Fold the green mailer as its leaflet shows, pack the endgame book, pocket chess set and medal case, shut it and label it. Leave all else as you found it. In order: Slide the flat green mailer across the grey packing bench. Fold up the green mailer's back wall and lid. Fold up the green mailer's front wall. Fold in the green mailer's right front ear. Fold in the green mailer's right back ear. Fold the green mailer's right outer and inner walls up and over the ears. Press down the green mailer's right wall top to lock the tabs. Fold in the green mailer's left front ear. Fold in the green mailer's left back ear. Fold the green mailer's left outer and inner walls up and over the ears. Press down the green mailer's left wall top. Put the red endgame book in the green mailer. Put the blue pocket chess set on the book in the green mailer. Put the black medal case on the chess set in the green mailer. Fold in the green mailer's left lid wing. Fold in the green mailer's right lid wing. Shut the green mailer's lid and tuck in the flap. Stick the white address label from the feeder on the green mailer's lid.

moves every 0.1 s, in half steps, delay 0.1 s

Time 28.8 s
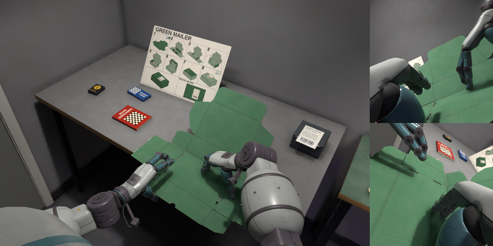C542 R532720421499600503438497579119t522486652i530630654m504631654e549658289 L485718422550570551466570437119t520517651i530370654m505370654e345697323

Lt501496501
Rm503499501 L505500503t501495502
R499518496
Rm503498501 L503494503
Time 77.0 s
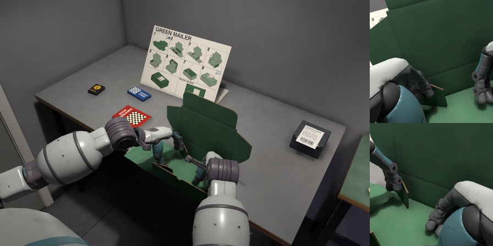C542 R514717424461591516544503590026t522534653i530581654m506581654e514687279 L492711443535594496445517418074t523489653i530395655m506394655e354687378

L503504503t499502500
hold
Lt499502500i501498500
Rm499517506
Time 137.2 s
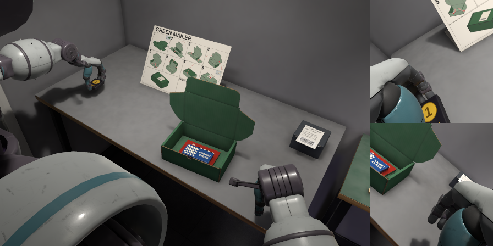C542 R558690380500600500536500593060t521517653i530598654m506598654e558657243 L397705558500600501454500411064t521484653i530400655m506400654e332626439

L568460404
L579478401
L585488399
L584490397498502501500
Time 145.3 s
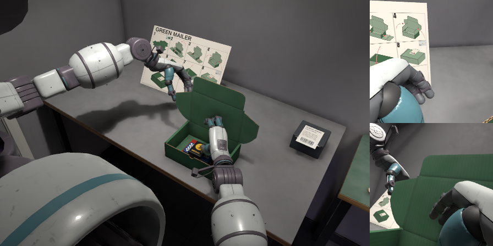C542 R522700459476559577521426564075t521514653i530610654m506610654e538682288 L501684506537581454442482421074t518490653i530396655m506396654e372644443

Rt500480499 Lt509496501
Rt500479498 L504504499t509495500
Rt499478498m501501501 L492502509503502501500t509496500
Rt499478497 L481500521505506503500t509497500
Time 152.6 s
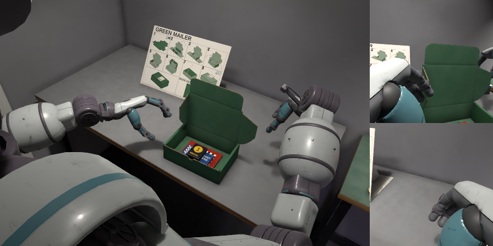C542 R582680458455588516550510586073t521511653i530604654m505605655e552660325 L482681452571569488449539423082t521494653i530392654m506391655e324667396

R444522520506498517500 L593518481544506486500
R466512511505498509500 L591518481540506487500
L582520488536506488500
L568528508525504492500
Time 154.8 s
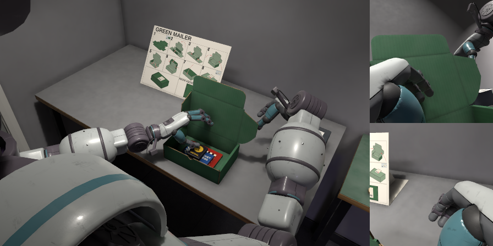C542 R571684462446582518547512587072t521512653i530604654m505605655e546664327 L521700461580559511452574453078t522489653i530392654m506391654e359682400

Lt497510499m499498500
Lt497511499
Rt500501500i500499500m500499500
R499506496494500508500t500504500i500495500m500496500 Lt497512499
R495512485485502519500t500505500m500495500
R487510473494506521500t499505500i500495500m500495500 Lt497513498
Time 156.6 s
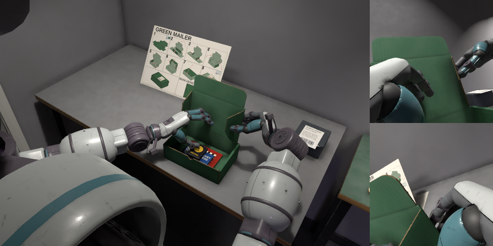C542 R550683457425547546556510582034t520531653i530585654m506584654e527684312 L521700461580559511452574453082t522492653i530392654m505389655e359682400

R494500519t501498500i500496500m500495500 Lm500499500
R496502514i500496500m500495500 Lt497512498m501500500
R497502511i500495500m500495500 Lt497511498m501501499
R496500508i500495500m500495500 Lt497511498m500503499
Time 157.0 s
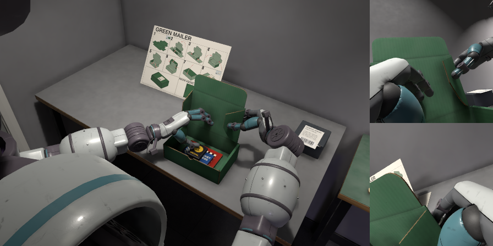C542 R549683461424547546556509583031t520529653i530580654m506579654e528683313 L521700461580559511452574453082t522492653i530392654m505387655e359682400

R497500503i500495500m500495500 Lt497510498m500503500
R497500499i500495500m500495500 Lt497509498
R497500499i500495500m500495500
R495500497i500495500m500495500 Lt496510499
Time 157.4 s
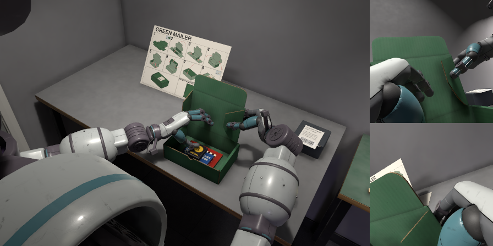C542 R548683461424547546556509582025t520528653i530575655m506573654e528683313 L521700461580559511452574453081t522492651i530392654m506390655e359682400

R492502496i500495500m500495500 Lt496510499
R495502497i500495500m500501500
Rt501506500i500498499m500498499 Lt496510499
R498502501t502518497i500492497m501494497
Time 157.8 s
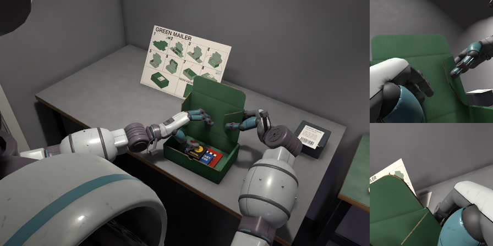C542 R547683460425547546556509582022t520528653i530570655m505570655e527683312 L521700461580559511452574453081t521493651i530392654m506392655e359682400

Rt503529492i499485493m501490495 Lt497510499
Rt504531490i499481491m501488494 Lt497511499m499498500
Rt502521492i499482491m501488494
Rt502519494i499481492m501487495 Lt497511498m498496500
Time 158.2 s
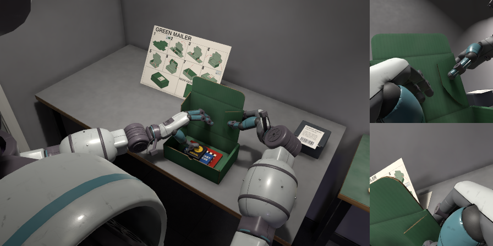C542 R547683461424547546556509582003t522543650i530565653m506567653e527683312 L521700461580558511452574453081t521493651i530392654m507393654e359683400

hold
Lt497511498
Lt497512499m498495500
Lt497513499m498494500
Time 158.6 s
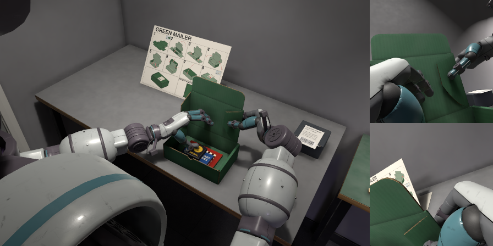C542 R547683461424547546556509582002t520542651i525564653m507565654e527683313 L521700460580559511452575453081t521494650i530392654m506393654e359682400

hold
Lt497514498m498493500
hold
Lm498492500
Lt497516498
Lt498512498
Lt497516498m498491500
Lt498512498
Rt502520493i503481491m500488493 Lt497516498m498491500
Lt498513498m498490500
Lt498516498
Ri498484492 Lt498513498m498489500
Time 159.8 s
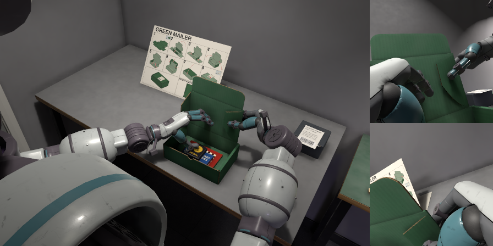C542 R547683461424547546556509582002t522542651i532564653m508565654e527683312 L521700460580559511452574453082t521494650i530392654m506393654e359682400

Ri497485493 Lt498516498
Lt499513498
Lt498516498m498488500
Lt499513499
Lt498516498
Lt499513498m497487500
Lt498516498
Lt499513498
Lt499516498
Lt499513498m498487500
Lt499516498
Lt499513499m498486501
L496500499t500530497i500504500m500499501
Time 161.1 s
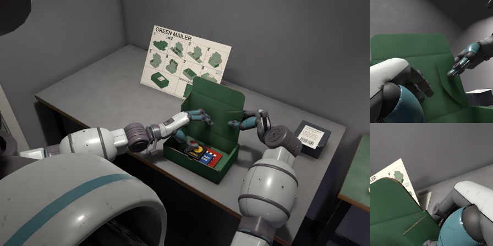C542 R547683461425547546556509582002t522542651i533564653m508565654e527683312 L521700460580559511452574453082t521494650i530392654m506392654e359682400

L487480485t500524500i500507500m500505500
L479464467500496500500t500517501i500510500m500511500
L469462449t499504501i500511500m500512499
L462458441t500494502i500505500m500511500
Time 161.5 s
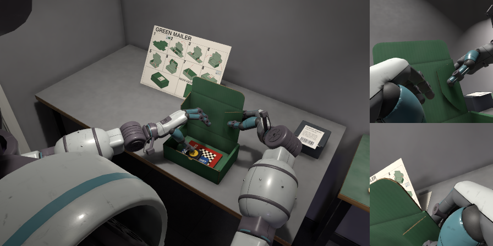C542 R547683460424546546556509582002t522541651i533563653m508565654e527683312 L517695456579560512452574452095t521514652i530400654m506398655e356684396

L455460433t500489502i500505500m500505500
R494500494507502496500 L445464427499500503500t500490501i500503500m500504500
R484502478524502484500 L436454432497502509500t500490500
R476504466536500474500t502521493 L430434447497506522500t500491499
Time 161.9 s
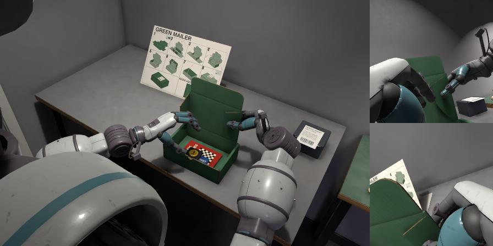C542 R546683460426547548557505582002t522541651i533563653m508565654e526684311 L507686442579561512451573452076t522502654i530406655m506406655e347686383

R474506464538500473500 L424410468493510538500t500491499
R478510469536500476500 L422396487493510549500t500491499
R479518475535500478500e471520448 L422394494492512553500t500490500
R484520476533500479500e483514449 L444410497489506552500t500489500e493396635
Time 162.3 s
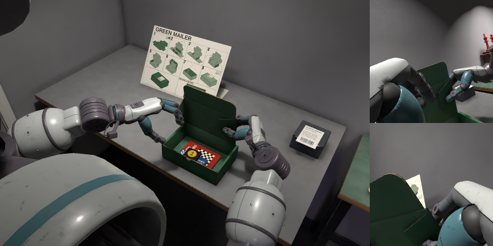C542 R542683453435545561554472579002t523541652i533564653m508563653e518691300 L490668436560580506431555452064t522491653i530407655m506407654e331672396

R486522475531500479500e476516464 L491434505491496549500t500488500e581476594
R484526478528500483500e469516474 L533456510489490545500t500494500e656538565
R488528483528500483500e472514480 L569472518490484541500t500495500e692542562
R491528484527500481500e474510485 L594486524493478536500t500498500i500502500m500501500e701518563
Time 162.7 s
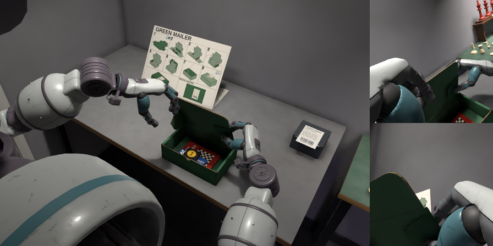C542 R539685448442540571549447570002t524541651i533564654m508563653e513694292 L488655437531595501420527446053t522480653i530407655m506407654e344665416

R489532485527500481500e468512491 L610498528495474535500i499500500m501500500
R489536485529500480500t500523491i496484492m499493496e461512502 L621504528495472535500t500498500i500501500m500501500
R492536488527500481500e463510510 L613514524496474533500i500499500m500499500
R496526495517500488500e478506509 L570532515499484521500e589476522
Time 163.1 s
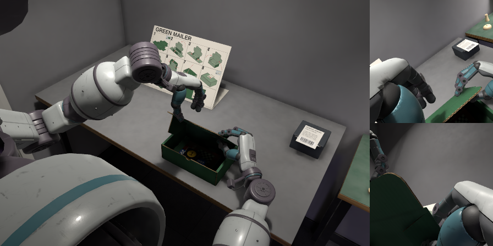C542 R536689445447532578539427556002t523542651i532564653m507564653e507696289 L509656441506600499428504431050t522478653i530408655m506407654e385666427

L525546507e513494506
L499552503e479510492
L495546497
R499504503 L499528498
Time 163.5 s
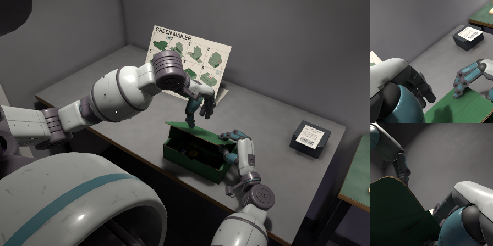C542 R536691444448530580537423552002t522542651i531564653m506565653e504697290 L515665442499600499431499428050t522477653i530407655m506406655e395664429

hold
L503502501500498500500
hold
hold
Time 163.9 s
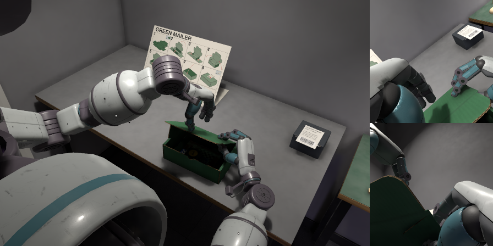C542 R536691444448530580537423552002t522542651i531564653m506565653e504697290 L515667442500600500431500427050t522477653i530407655m506406655e393666427

Rt504522492m501490495
Rt503519494i498486494m501491496
R497504503496496501500t501509497i499494497m500496498
R493504504493490504500t499500500i500501500m499500500e537490492
R494504502491492505500m499501500e542488488
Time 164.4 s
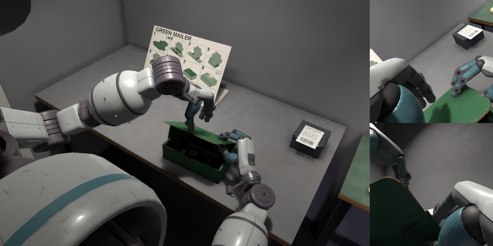C542 R536691444446530579536424554003t522542651i532564653m506566654e505697290 L515667442500600500431500427050t522477653i530407655m506406655e393666427

R499506496491496505500t500499500
R505508490491498505500i500500499m500500499
R512508486493500504500t500499499i500501499m500501499 L498500501
R523506480493500504500t501495500i500506500m501505499
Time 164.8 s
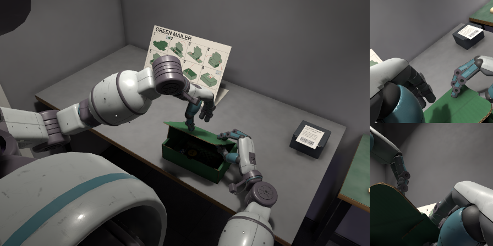C542 R536692443443533575537429560009t522539652i532567654m505570655e512695287 L515667442500600500431500427050t522477653i530407655m506406655e393666427

R530506476491500505500t500490500i499516500m501511499
R540506468491500505500t500485501i499520500m501513499 L502502499
R547504464494500506500t500482501i498520500m501516499e536488467
R551502463494500506500i499513501m500515500 L496508495t500501500
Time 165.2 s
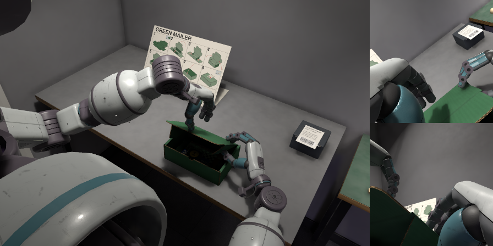C542 R542693438442535573539433563036t522527652i531584654m506582653e517693282 L515667442500600500431500427050t522477653i530407655m506406655e393666427

R555500461493500504500t500495501i499506501m499509501 L493518490500498500500
R553484495478498497500t500501501e572464489 L489524487
R548466543460494488500t500504500e620436520 L489528485500496500500t499501500
R544448576451490480500t500504500e628420564 L489526487
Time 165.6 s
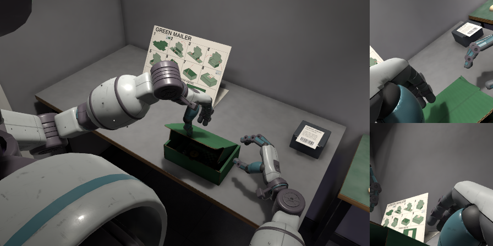C542 R553691434441543568539442571055t522519653i530594655m506594654e527689276 L513671440500600500432500427050t522477653i530407655m506406655e392667426

R540458584448488477500t500503500e597428597 L489534487500498500500
R518466580459482469500e566438613 L487530487500496500500
R487484571473470462500e548444610 L487530485t500501501
R465498560485460461500 L491520490500498500500
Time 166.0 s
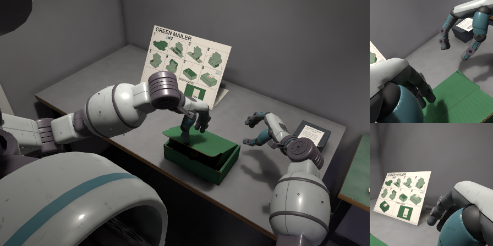C542 R559685450445572542519462590051t522522653i530594655m506594654e548674295 L511677437500600500434500425050t521477653i530407655m506406655e388670423

R453506551494454462500 L496508495
R448510548498452463500
R444514548498452463500
R442512548498452463500 Lt501501500
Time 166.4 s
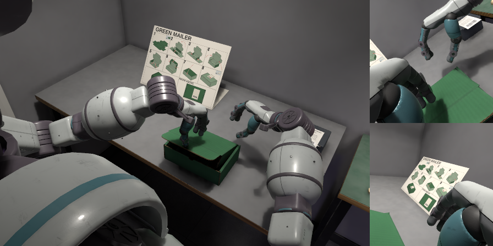C542 R550687460457587522478466591051t522522653i530594655m506594654e552664315 L510678436500600500435500424050t521477654i530407655m506406655e387671421

R442514548499454465500
R448524542500464473500
R456538533499478484500 Lt501501499
R471534520499490492500
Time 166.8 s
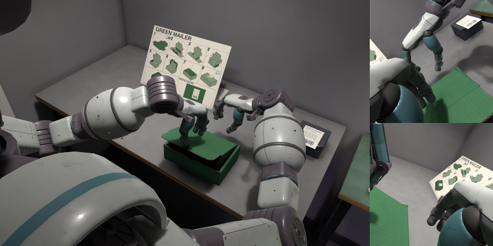C542 R539692469472595511445475580051t522522653i530594655m506594654e550656333 L510678436500600500435500424051t522478654i530407655m506406655e387671422

R486514509
Lt500501500
hold
hold
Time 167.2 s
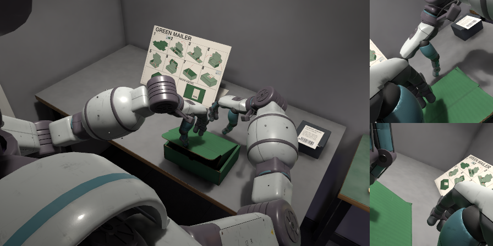C542 R536695471474596511443476578051t522522653i530594655m506594654e548656337 L510678436500600500434500424051t522478653i530407655m506406655e387671422

R500502500
R501502497
R506510492500502500500
R510520486500504500500 Lt500500501
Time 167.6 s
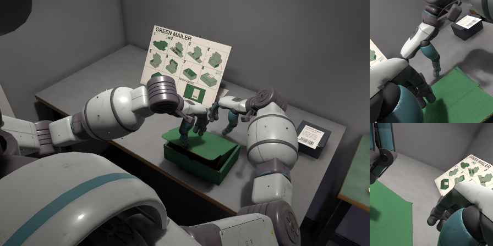C542 R536695470474596511443476579051t522522653i530594655m506594654e548656337 L510678436500600500435500424051t522478653i530407655m506406655e387671421

R507526489
R503524497
R498518501t500499500 Lt499500500
R498516501
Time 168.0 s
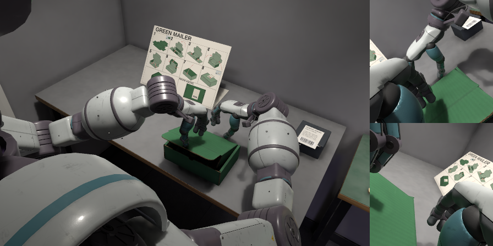C542 R538699469475596511444476580049t522524653i530594655m506594654e548658335 L510678436500600500434500424051t522477654i530407655m506406655e387671421

hold
hold
Rt499497501 L497522490505502496500
Rt499496501 L491544480511504490500
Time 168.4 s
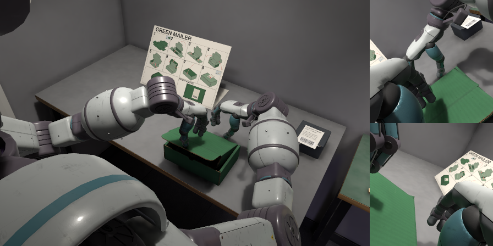C542 R538699468475596510444477580048t522525653i530594655m506594654e548657335 L510679436500600500434500424050t521477654i530407655m506406655e386671421

L488558475513504487500m500501500
L489554478515502487500e441520468
Rt499495501 L490558482517502486500e441518467
L492560488518500484500t501501499e441520460
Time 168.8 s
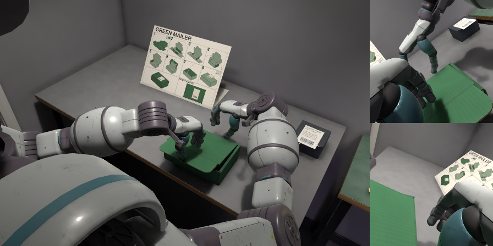C542 R538699469475596510444477580049t521524653i530594655m506594654e548657335 L508690431509599510433513427050t521477653i530407655m506407654e376676415

Rt499495501 L493552492522500478500e439520455
L494540496527500474500e440520450
Rt499494500 L495530497529500474500t501500500e443520447
Rt499494500 L496526499531498471500e446520444
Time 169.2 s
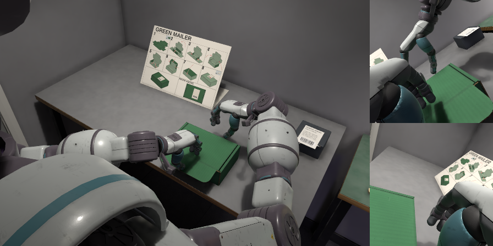C542 R538699469475596510444477580049t521524653i530594655m506594654e548657335 L507700429524594526437535431050t521478652i530407655m506407654e364680406

L496520501533498471500
L497518503534500470500
L500516506534500470500
Rt499494501 L501514508534500470500t500498501e477522436
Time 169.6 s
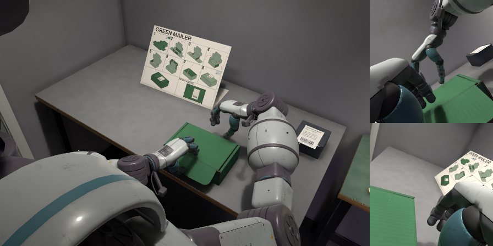C542 R538699469475596510444477580050t521524653i530594655m506594654e548657335 L506702429541579545447561442052t522479653i530407655m506407654e354684395

L501512510534500470500t500497501e485520442
L502510514534500470500t499496501e495518453
Rt500493501 L509502520531500471500t499495500e508512474
L515494527526500477500t499494500
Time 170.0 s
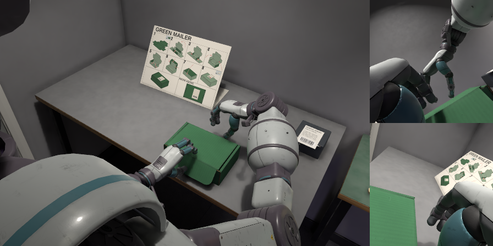C542 R537699469475596510444477580050t521524653i530594655m506594654e548657335 L507703431556557561462582458053t522481654i530407655m506407654e350688383

L514492525517500486500t500493499
Rt503493501
Lt502493499
Rt504493501 L506500511503498497500
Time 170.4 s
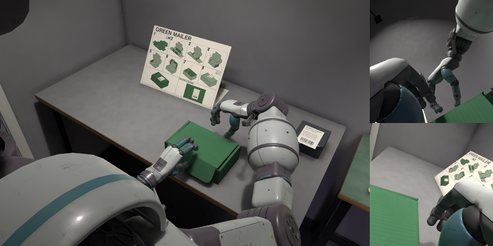C542 R538699469475596511444477579050t518523653i530594655m506594654e548657335 L508701433560547565468588465051t520479653i530407655m506407654e351688382

Rt505493501 Lt502494499
Rt506493501
hold
Rt507493501 L502498508t502496500
L502494506t502497500
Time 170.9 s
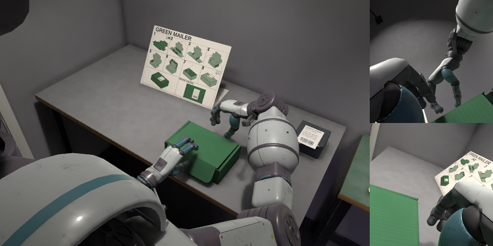C542 R538699469475596511444477579050t519523653i530594655m506594654e548657336 L508701433560547565468589466048t521476653i530407655m506407654e352689382

Rt507493501 L502492508
Rt508493501 L505490509t501499500
L506488511
Rt508493501 L506488511t500500501
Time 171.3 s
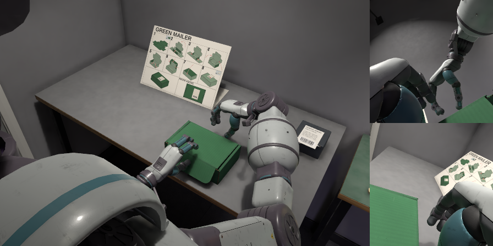C542 R538699469476596511444477579050t519523653i530594655m506594654e548657336 L508699433560546566469589466047t523474653i530407655m506407654e352688382

Rt508493501 L506492511t499501501
Rt508493501 Lt499502501
Rt509493501 Lt499502500
hold
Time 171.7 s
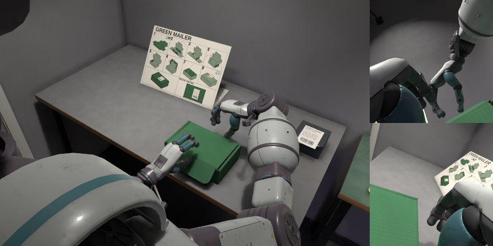C542 R538699469476596511443477579050t520523653i530594655m506594654e548657336 L509697433560546565469589466048t523475654i530407655m506407654e352688382

L502502506t498503500m500499500
Rt509493501 L501504502t498507500i500496500m500496500
Rt509493501 L497508497500500500500t498512500i500493500m500492500
Rt509493501 L497510497495500504500t498518500i500490500m500490500
L498510501492500507500t498523499i500489500m500489500
